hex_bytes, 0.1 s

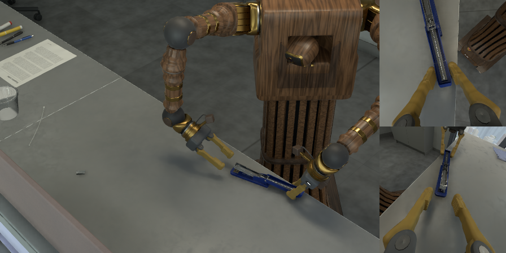R 53 1254 1376, 74 50 -45, -52 0 -85, 43. L 261 1277 1254, -43 87 26, 51 0 86, 26. Camera 1298, -3 63 78, 100 4 0

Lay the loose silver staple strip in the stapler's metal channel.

7CF86974B7517DF8D7B8D800800800800800800CA0
